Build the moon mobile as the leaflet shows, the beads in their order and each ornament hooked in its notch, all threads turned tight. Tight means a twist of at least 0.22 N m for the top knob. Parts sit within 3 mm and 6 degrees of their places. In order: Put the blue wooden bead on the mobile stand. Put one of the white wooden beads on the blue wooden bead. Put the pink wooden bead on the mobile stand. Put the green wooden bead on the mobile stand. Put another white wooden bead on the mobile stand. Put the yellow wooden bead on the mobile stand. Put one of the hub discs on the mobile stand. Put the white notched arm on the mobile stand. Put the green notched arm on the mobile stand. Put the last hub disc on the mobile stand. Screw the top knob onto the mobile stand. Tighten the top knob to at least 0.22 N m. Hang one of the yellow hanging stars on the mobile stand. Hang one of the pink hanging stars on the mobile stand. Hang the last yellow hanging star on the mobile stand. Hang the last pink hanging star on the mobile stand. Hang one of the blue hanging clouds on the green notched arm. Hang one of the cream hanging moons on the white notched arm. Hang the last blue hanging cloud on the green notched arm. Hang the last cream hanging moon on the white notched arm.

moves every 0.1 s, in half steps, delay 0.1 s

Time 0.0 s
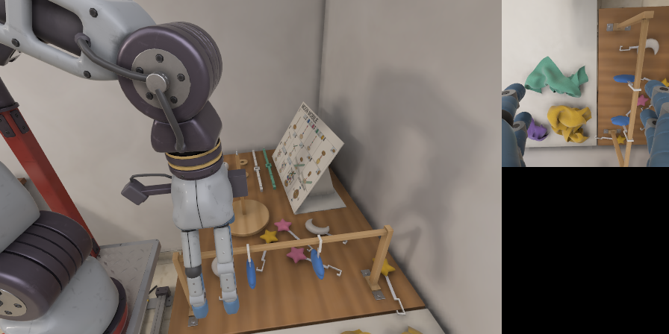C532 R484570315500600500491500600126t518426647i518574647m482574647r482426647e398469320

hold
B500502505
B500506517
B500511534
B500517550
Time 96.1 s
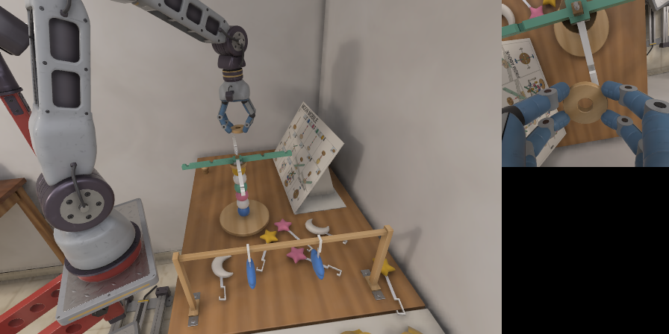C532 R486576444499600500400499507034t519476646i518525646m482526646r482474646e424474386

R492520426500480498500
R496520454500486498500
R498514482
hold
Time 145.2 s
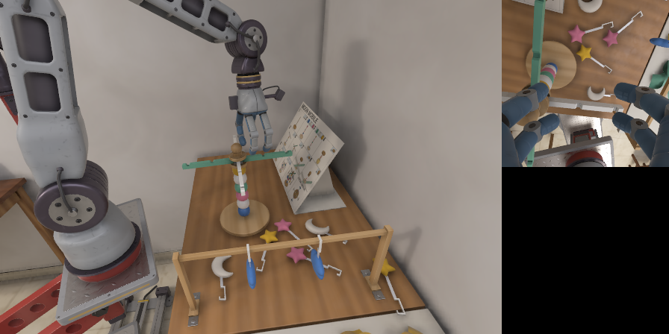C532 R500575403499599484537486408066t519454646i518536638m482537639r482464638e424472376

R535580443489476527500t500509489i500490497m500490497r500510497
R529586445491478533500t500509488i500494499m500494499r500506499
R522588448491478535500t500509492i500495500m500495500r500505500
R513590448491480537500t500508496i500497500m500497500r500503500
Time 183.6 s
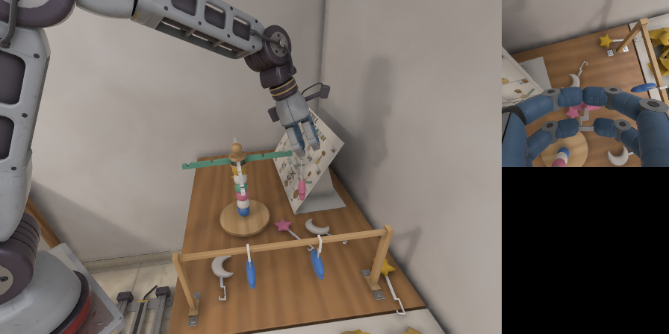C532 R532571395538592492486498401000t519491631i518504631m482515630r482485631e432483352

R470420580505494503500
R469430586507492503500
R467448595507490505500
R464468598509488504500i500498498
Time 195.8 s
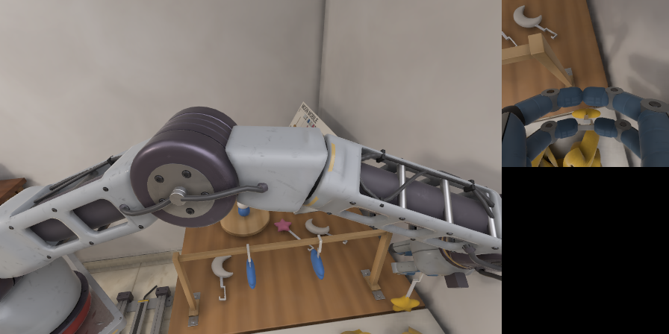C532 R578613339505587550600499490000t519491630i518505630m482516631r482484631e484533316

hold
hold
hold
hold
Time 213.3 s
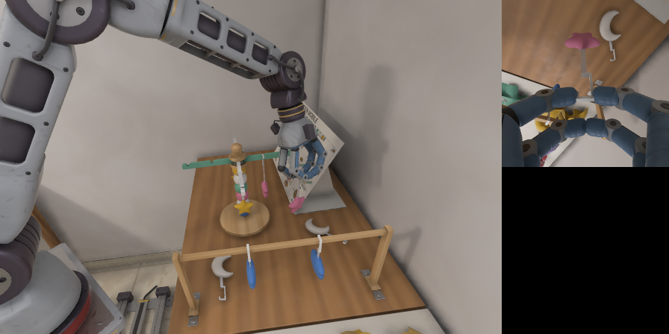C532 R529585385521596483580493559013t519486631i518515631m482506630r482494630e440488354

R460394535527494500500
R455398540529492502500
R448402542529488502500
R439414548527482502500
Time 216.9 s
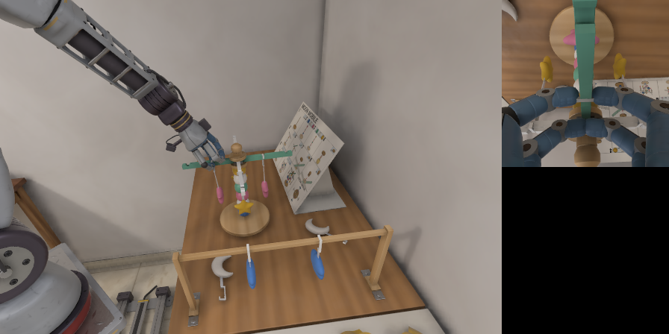C532 R471593419549587509487497599012t519487630i518514631m482505630r482495630e405474354

hold
Rt500500499i500501499m500501499r500499499
Rt500497499i500502499m500502499r500498499
Rt500493501i500506500m500508500r500492500
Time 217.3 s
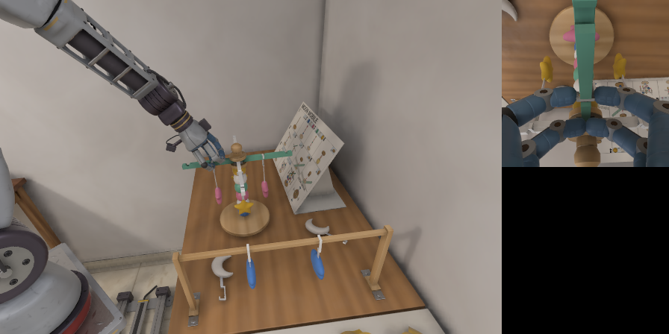C532 R471593419549587509487497599015t519485630i518516631m482507630r482493631e405474354

Rt499490500i500510499m500514500r500486500
Rt499494501i500507500
Rt500499500i500503500m500508501
Rt500502500i500499500r500496500
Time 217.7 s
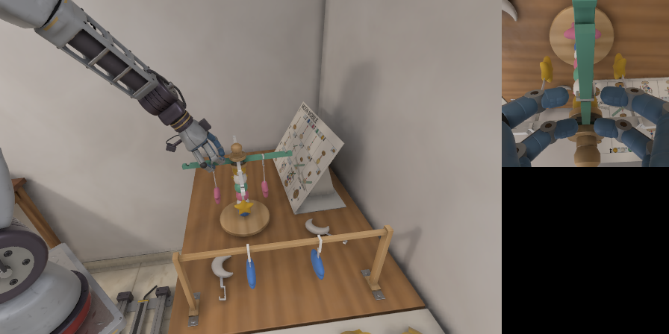C532 R471593419549587509487497599032t518476630i518524630m482518630r482482630e405474354

Ri500498500
Ri500498500m500501500
hold
hold
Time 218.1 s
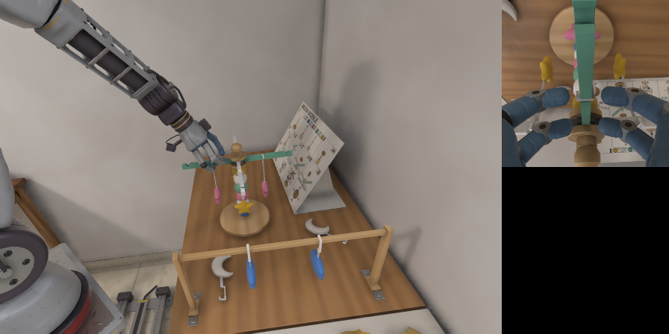C532 R471593419549587509487497599029t518478630i518523630m482521631r482478630e405474354

R496490499502502500500
R491480496502506502500
R487462486505516505500
R489452478508530509500
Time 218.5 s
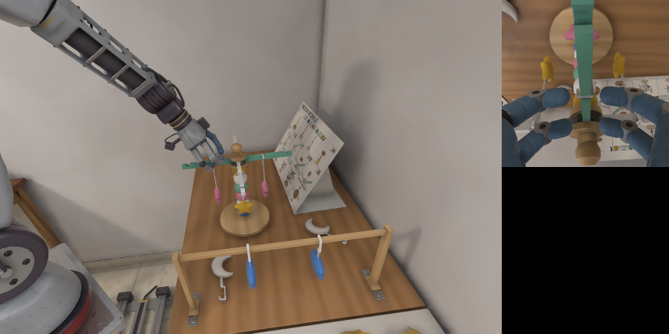C532 R470591418549587509489496599028t518478630i518522631m482522631r482478630e403474352

R499450465509546514500
R513458454510558516500
R526468449510566516500
R533480446507570515500
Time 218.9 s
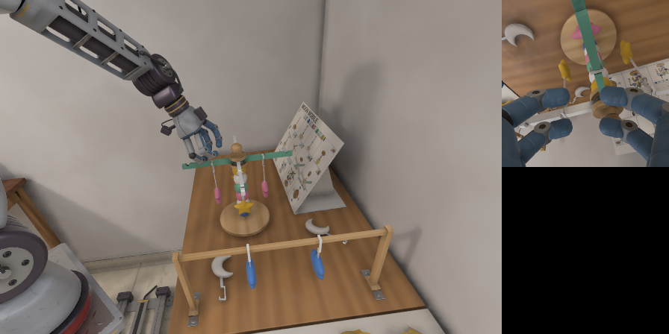C532 R470582411542591501519490598028t518478630i518522631m482522631r482478630e401472345

R542490446505570513500
R545492443503570512500
R551496444502570510500
R553500444500570508500
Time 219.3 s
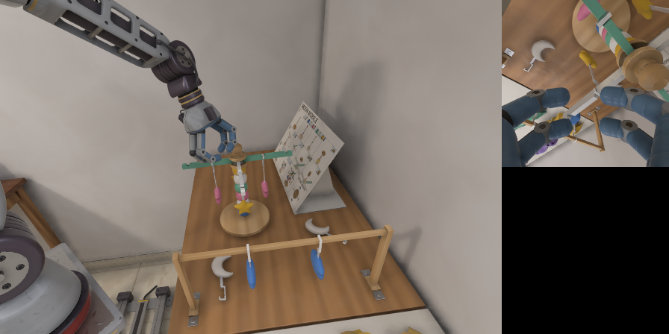C532 R477579399530595487565490575028t518478630i518522631m482522631r482478630e405472346

R556506445498570509500
R558508445496570509500
R560512446494570510500
R562514446493570508500
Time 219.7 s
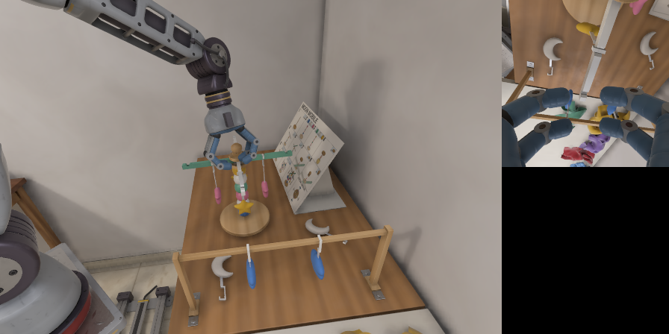C532 R488579388513596475594496534028t518478630i518522631m482522631r482478630e416476349

R564518447493570508500
R564520447493570508500
R566522447493570508500
R566522445493570506500
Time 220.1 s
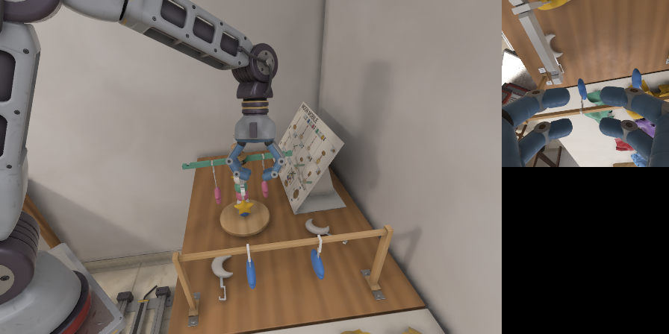C532 R501583376492595469599502483028t518478630i518522631m482522631r482478630e432483352

R566522445493570506500
R566524447495568505500
R564524447495568505500
R560524448495570505500
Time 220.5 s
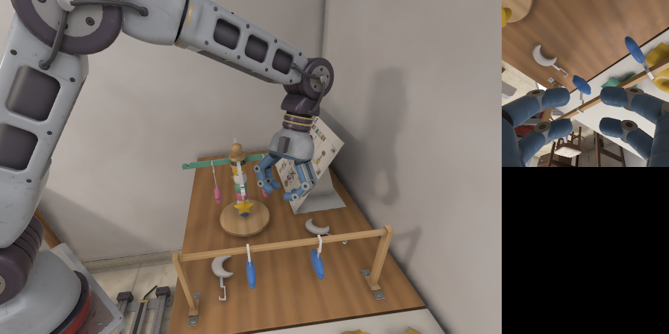C532 R514587365473593474578505437028t518478630i518522631m482522631r482478630e450493349

R557528449495570507500
R551530450496568509500
R539538455494566510500
R527542462492560510500
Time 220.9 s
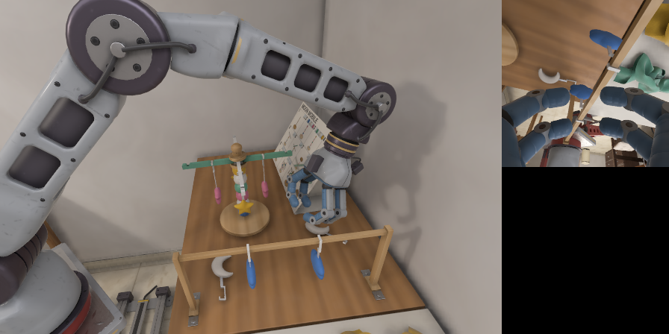C532 R525592355458590488537505407028t518478630i518522631m482522631r482478630e465505342

R513538475492546510500
R505530485493530508500
R501516494495514503500
R500506498498504500500
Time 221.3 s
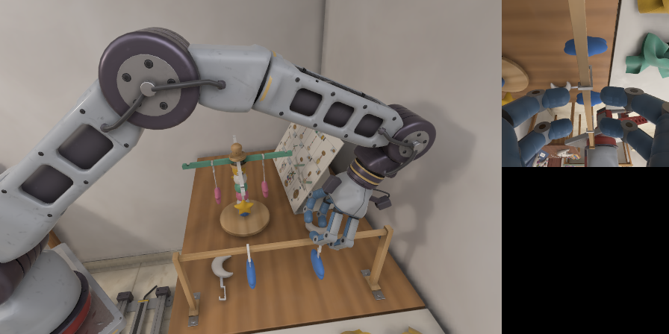C532 R529600349450587499502500400028t518478630i518522631m482522631r482478630e473513337

hold
hold
R496504501500496500500
R494508501500494500500
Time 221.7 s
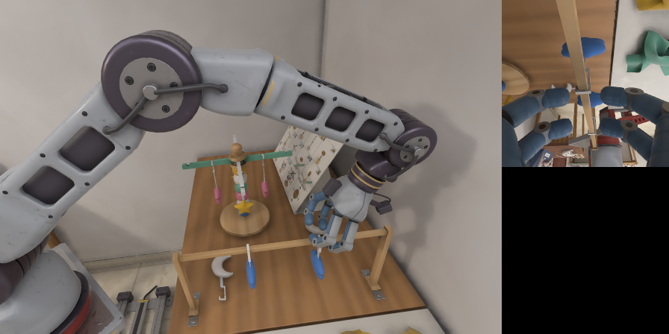C532 R529601349450587499501500400028t518478630i518522631m482522631r482478630e473513337

R490516500500494500500
R488520501500494500500t500502500i500498500m500498500r500501500
R488518501t500505500i500495500m500495500r500505500
R492512500500498500500
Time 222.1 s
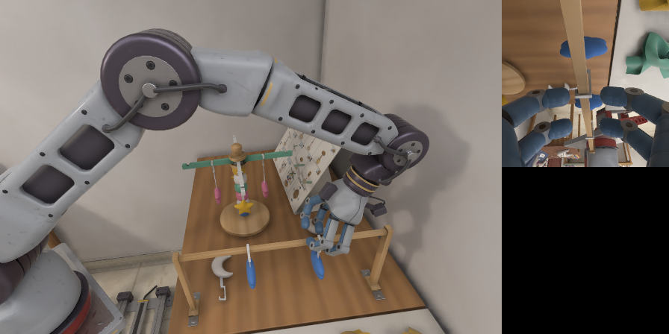C532 R527604349450587497505500400028t518478630i518522631m482522631r482478630e472513338

R496506499t500504500i500495500m500495500r500505500
Ri500495500m500495500r500505500
Rt500502500i500495500m500495500r500505500
R500500500t500503500i500495500m500495500r500505500
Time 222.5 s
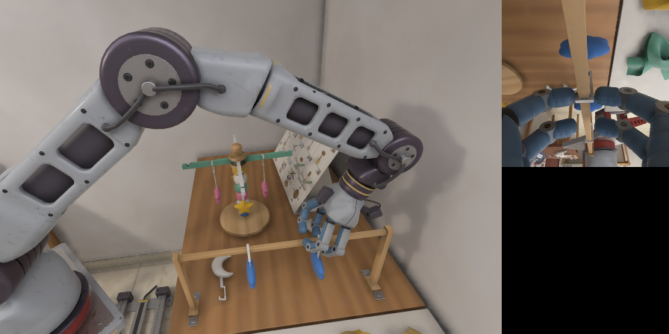C532 R526605349450587497506500400017t518483630i518516631m482516631r482484630e472513338

Rt500498500i500500499m500495500r500505500
Ri500501500m500495500r500505500
Rm500495500r500505500
Rm500495500r500505500
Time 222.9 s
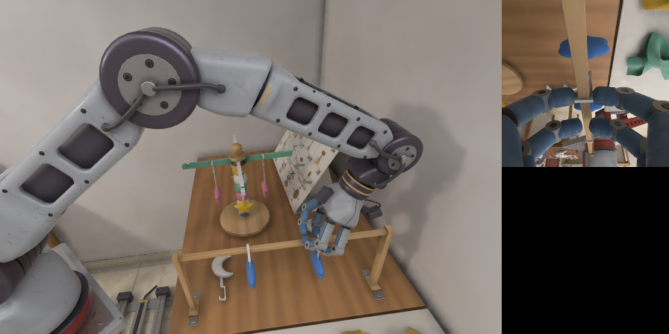C532 R526605349450587497506500400017t518482631i518515631m482510631r482490630e472512338

Rm500495500r500505500
Rt500504499i500496498m500498498r500502498
Rt500504500i500498500m500498499r500501500
Rt500506500i500495500m500497499r500503500
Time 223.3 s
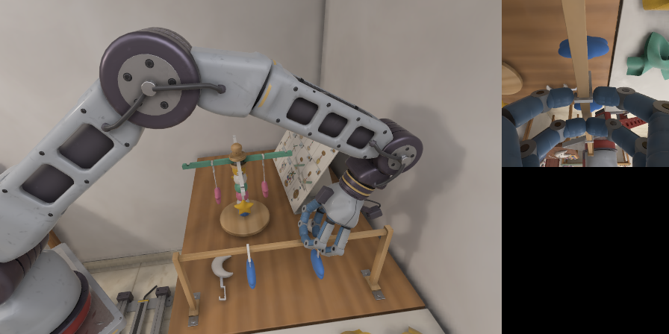C532 R526605349450587497506500400015t518483630i518514630m482507631r482493630e472513338

Rt500502500i500498499m500497499r500503499
Rt500503498i500495497m500495497r500505497
hold
Rt500504498i500494497m500494497r500506497
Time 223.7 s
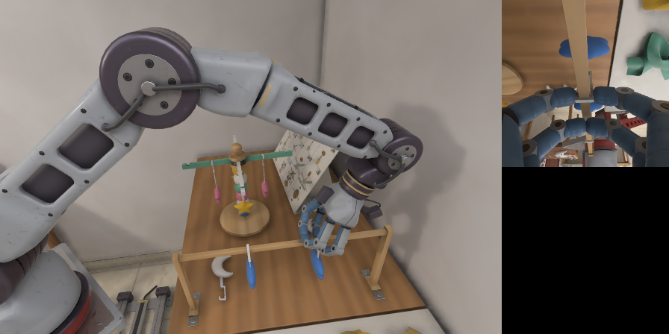C532 R526605349450587497506500400014t518485631i518514631m482506631r482494631e472512338

hold
R500498500
R500494500
R500488500
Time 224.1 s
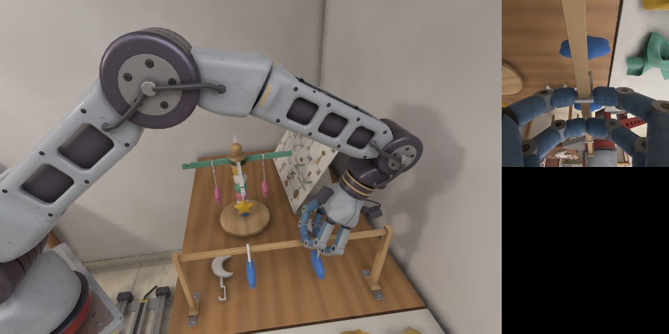C532 R526605349450587497506500400013t518485631i518514631m482506631r482494631e472512338

R500484500
R502484498
R500488492
R500492480
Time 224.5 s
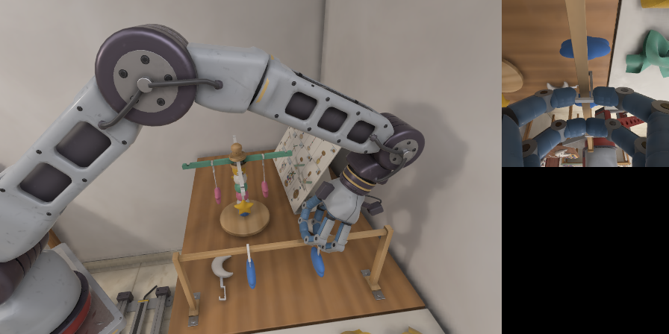C532 R526602349450587497506500400013t518485631i518514631m482506631r482494631e471511337

R501496467500502500500
R501498457500504500500
R500498453500506500500
R499498459500506500500
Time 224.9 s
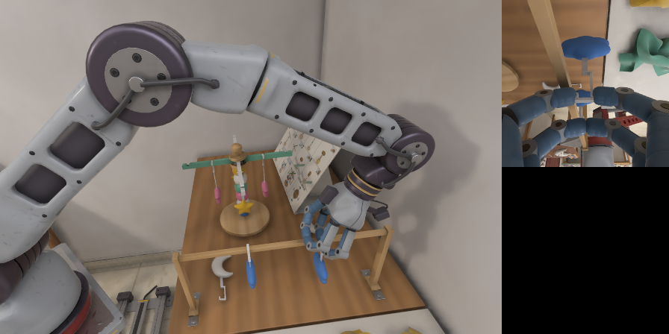C532 R526601343450587498505500400013t518485631i518514631m482506631r482494631e471510334

R500500473
R501500487
R501500496
hold
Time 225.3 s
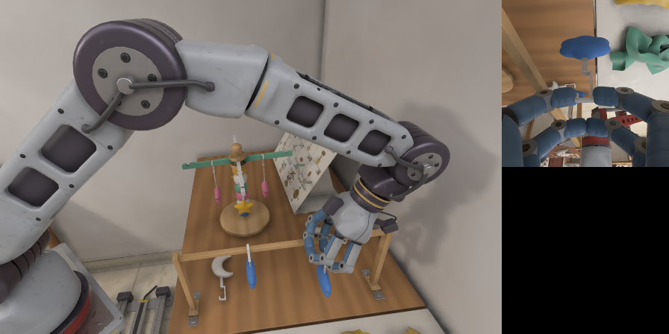C532 R526601337450587499502500400013t518485631i518514631m482506631r482494631e471510331

hold
R500484492500498500500t500504498i500494498m500493497r500506497
R501464484502494498500t500505498
R501436477503484495500
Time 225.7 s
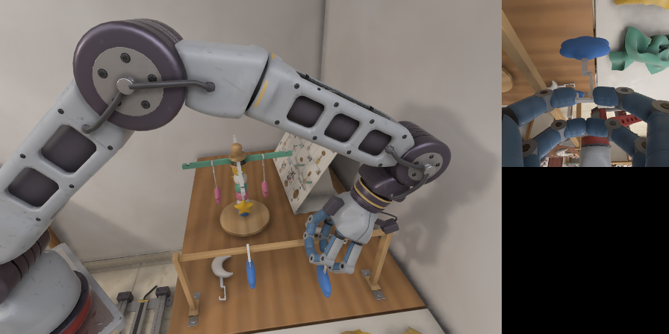C532 R526600336450587499503500400013t518485631i518514631m482506631r482494631e470510331

R500416480505474495500m500493496
R499404494505462493500t500504498i500493497
R495408513504450491500
R492422539504442491500
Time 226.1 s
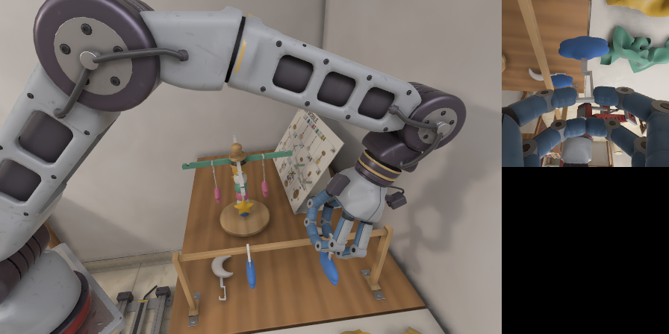C532 R526584333454589493520503402013t518486631i518514631m482505631r482494631e464502330

R491436555505440493500
R491450572503440493500
R489458582503440495500
R489462592503438495500
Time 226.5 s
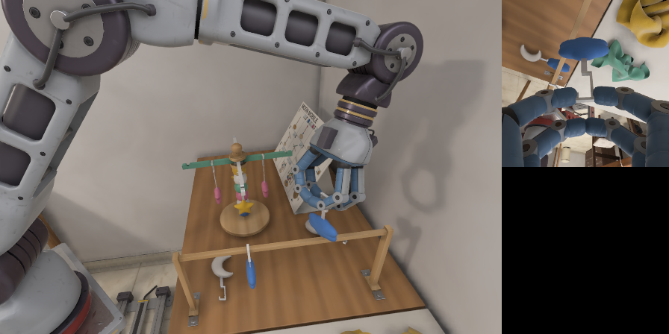C532 R525569345468592477563503423013t518486631i518514631m482505631r482494631e453494340

R490466598505438497500
R490466604507440496500
R491470608507440496500
R487472613509440494500
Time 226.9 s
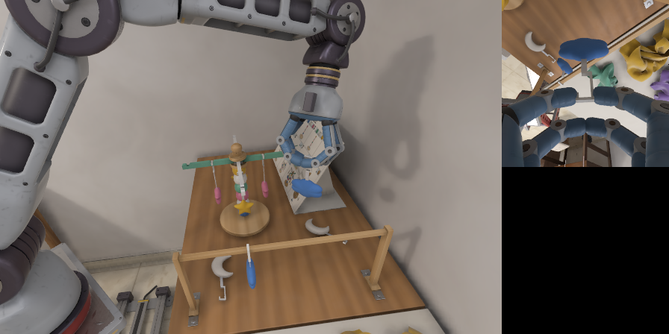C532 R523562365482594470591504458013t518486631i518514631m482505631r482494631e447491350

R488476615513440493500
R492480614513442493500
R494486614513442493500
R495496611512440491500
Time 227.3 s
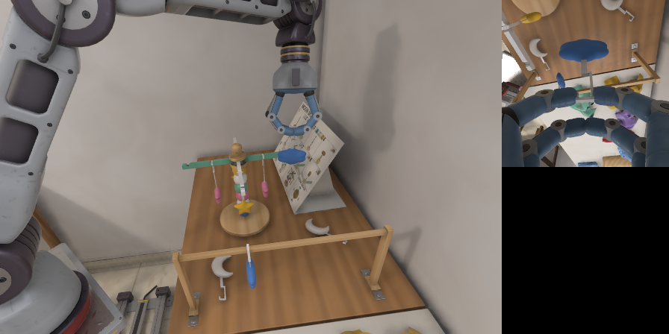C532 R521557386497596472600501495013t518486631i518514631m482505631r482494631e442490356

R494502606512440489500
R497512599510440488500
R500522594508440488500
R502534585504440489500
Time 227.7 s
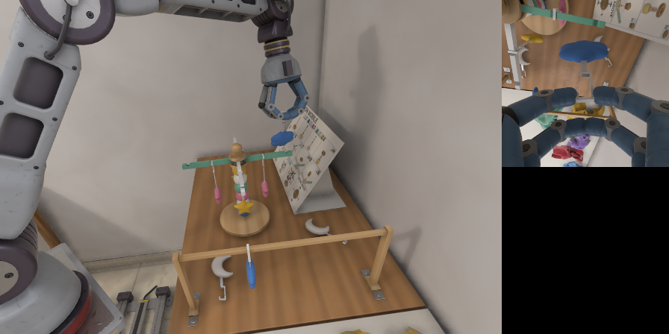C532 R521558411516597483590492542013t518486631i518514631m482505631r482494631e437490364

R505542579501440487500
R506552568499440488500
R507556560497442486500
R509560549493442485500
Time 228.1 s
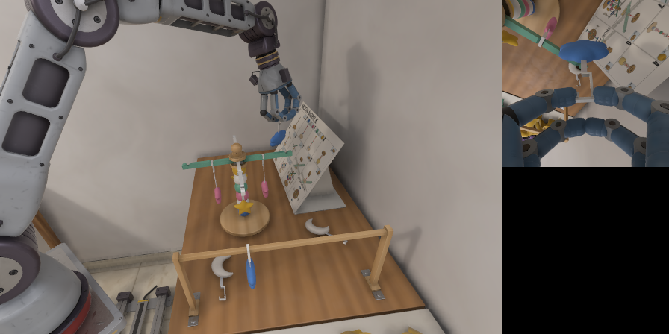C532 R522566426528596492567487573013t518486631i518514631m482505631r482494631e436491368

R509562541489442486500
R510564527486442485500
R511558512484444483500
R511548494482446483500
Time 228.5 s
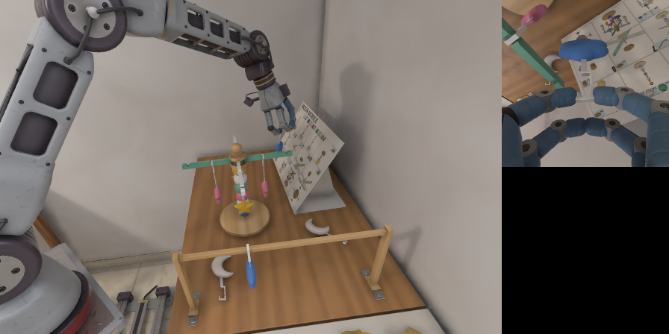C532 R524579435539592499530488595013t518486631i518514631m482505631r482494631e436493372

R510540481483452485500
R507524476485464489500
R506514478490476492500
R501506487495488495500
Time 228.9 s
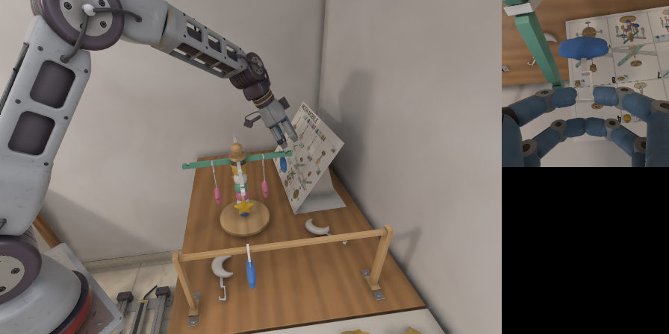C532 R527587432548588503496499600013t518486631i518514631m482505631r482494631e435492371

R501502494
hold
hold
hold
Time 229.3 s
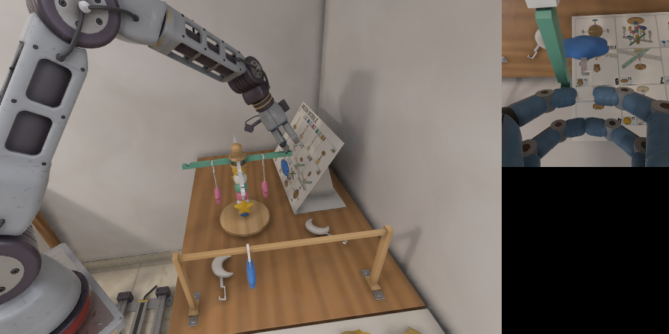C532 R527588431550587504490501600013t518486631i518514631m482505631r482494631e435492370

R501500494502500500500t500505498i500490495m500492495r500508495
R501500485t500509495i500484491m500486491r500514491
R501502477504502501500t500513492i500478485m500480485r500520485
R503504477t500514491
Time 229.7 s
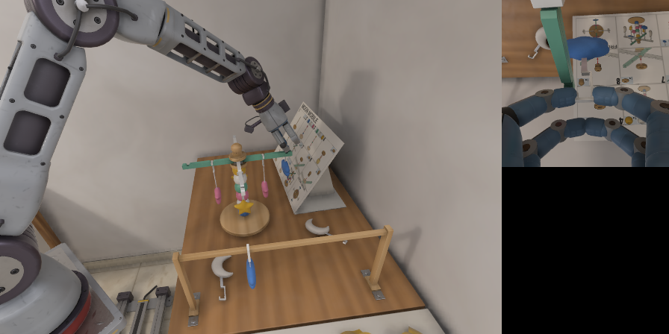C532 R527588429550587504490501600012t518486631i518514631m482505631r482494631e435491369

R504508481m500479485r500521485
R502512489t500514492
R501516496
R500516498
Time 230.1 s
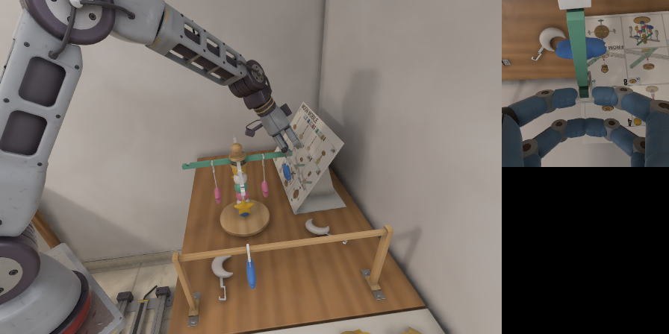C532 R528590426550587505491499600011t518486630i518513631m482505630r482495630e435490367

R500516500
R500512500t500510495i500483490m500484490r500516490
R500508500t500504498i500494497m500494497r500506497
Rt500499500i500499500m500499500r500501500
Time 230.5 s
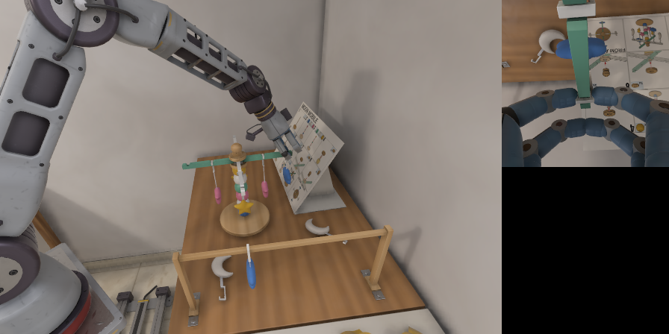C532 R528593425549587505491499600011t518486630i518513631m482505631r482495630e436491368

Ri500501500m500500499r500499500
Rt500499499m500500499
Ri500501499m500500499r500500499
Rt500497499i500502499m500502499r500498499
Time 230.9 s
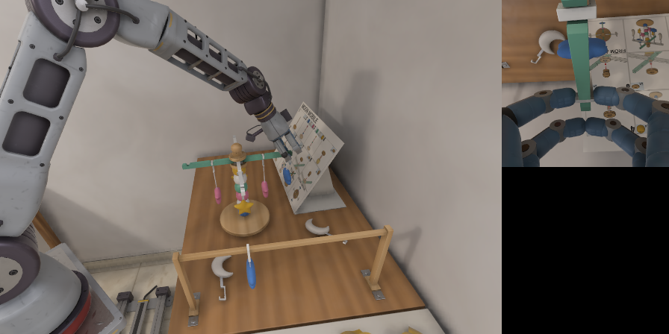C532 R528593425550587505491499600015t518484631i518515631m482506631r482493631e436491368

Rt500494499i500506499m500508499r500492499
Rt500491501i500510500m500514500r500486500
Rt500494501i500507500m500513500
Rt501498501i500503500
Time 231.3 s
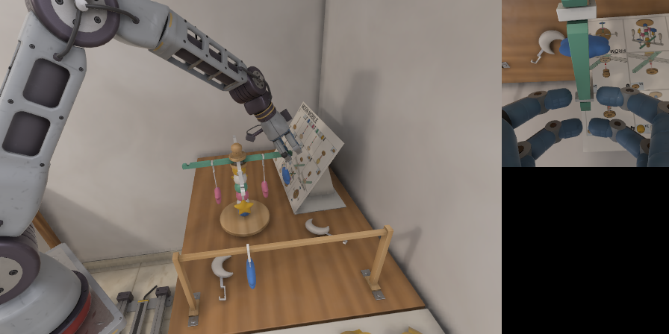C532 R528593425550587505491499600026t518479630i518520630m482513630r482486630e436491368

Rt501502500i500499500m500504500
Ri500498500
Rr500499500
hold
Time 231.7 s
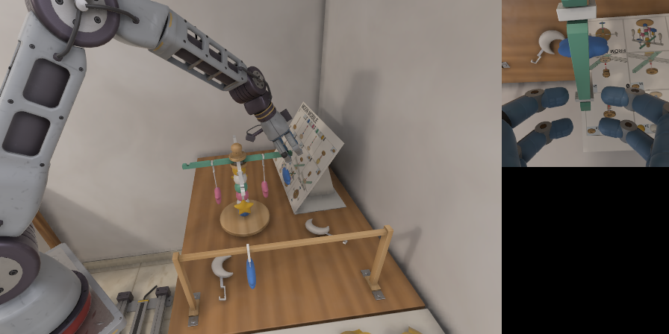C532 R528593425550587505491499600029t519478631i518523631m482522631r482479631e436491368

hold
R496490499
R493480495500502502500
R500468480504510507500
R517468464507520515500
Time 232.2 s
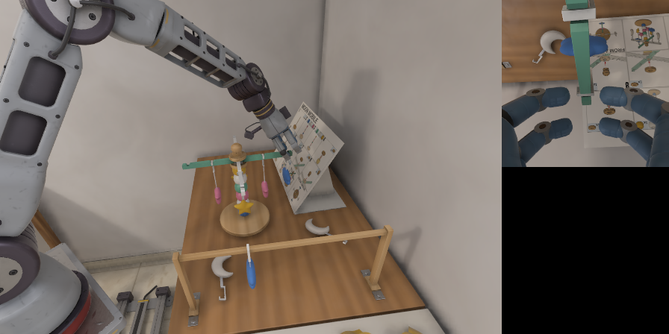C532 R527590425549587505492499600028t519478630i518522631m482522631r482478631e435490367

R545486441509530521500
R569514430507534525500
R580550426503534524500
R577574430500532520500
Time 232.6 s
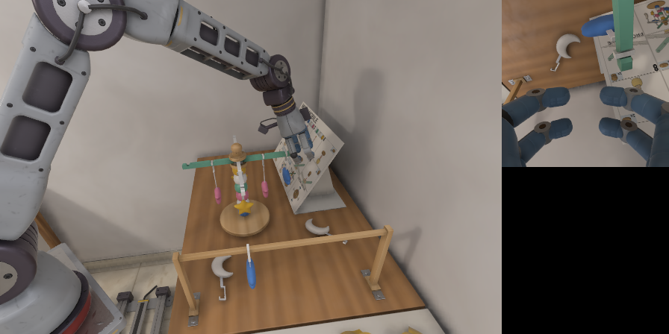C532 R539592410534594500518494598028t519478630i518522631m482522631r482478631e445495363

R570596436497532517500
R565602441497530513500
R560608444496528511500
R558610445496526511500
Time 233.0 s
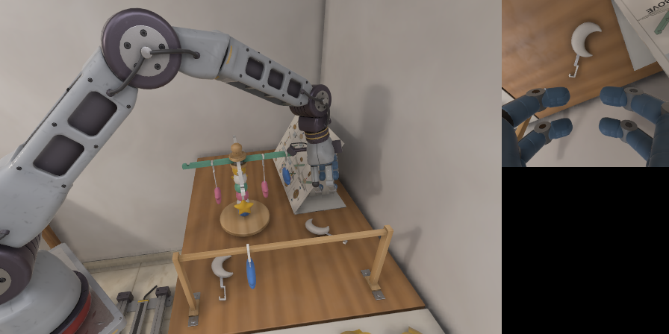C532 R551610399523597493537498593028t519478630i518522631m482522631r482478631e459507363

R554614447496526511500
R553614450498526511500
R544612456498526511500
R536608466498524511500
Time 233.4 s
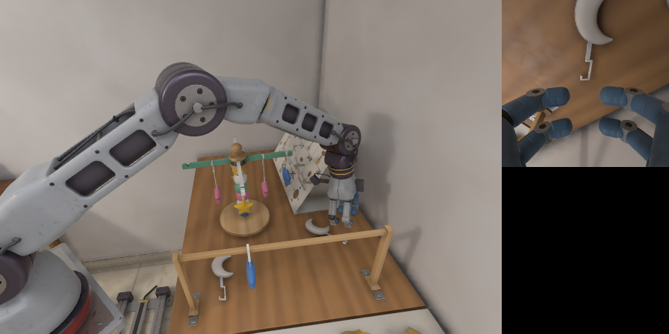C532 R562633388513598487554504584028t519478630i518522631m482522631r482478631e474527363

R524586478499518506500
R514558489499512504500
R505524495
R502510498500502500500
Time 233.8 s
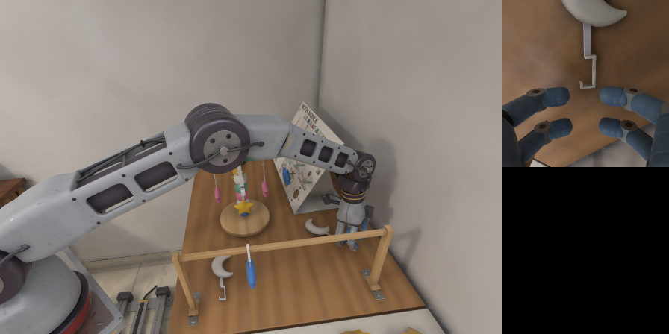C532 R566649384506599485563508577028t519478630i518522631m482522631r482478631e482546362

R500498500
hold
hold
R500504500
R498510500
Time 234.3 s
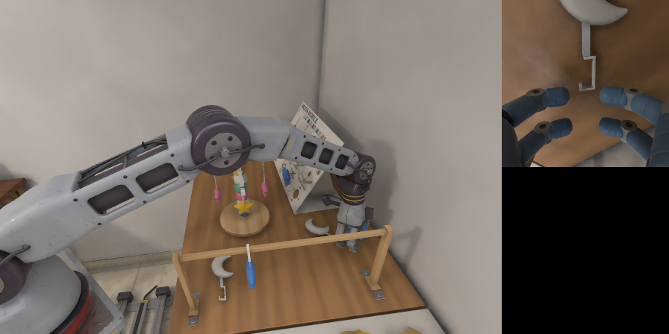C532 R566649384506599485563508577028t519478630i518522631m482522631r482478631e483547362

R498518502
R498522502t500502500i500498500m500498500r500502500
R500522502500502500500t500505500i500495500m500495500r500505500
R502514500r500505500
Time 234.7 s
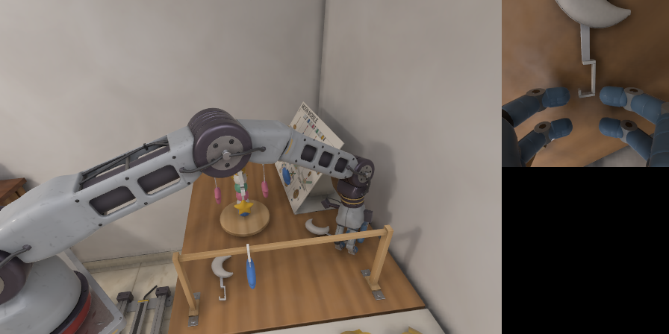C532 R566653384506599485563508577027t519478630i518522631m482521631r482478631e483549362

Rt500504500i500495500m500495500r500505500
Ri500495500m500495500r500505500
Rt500502500m500495500r500505500
Rt499500500i500498501m500495500r500505500
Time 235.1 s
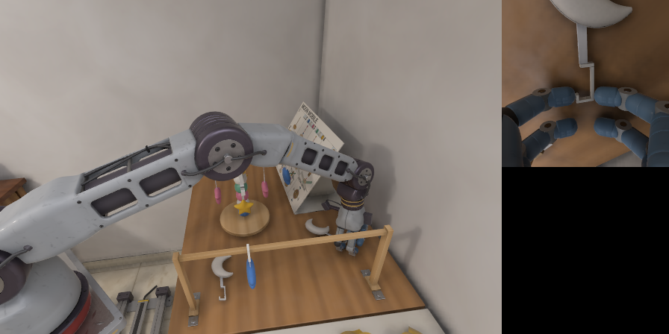C532 R566654384506599485564508576017t519483631i518516630m482516631r482484631e484550362

Rt500498500i500501501m500495500r500505500
Ri500501500m500495500r500505500
Rm500495500r500505500
Rm500495500r500505500
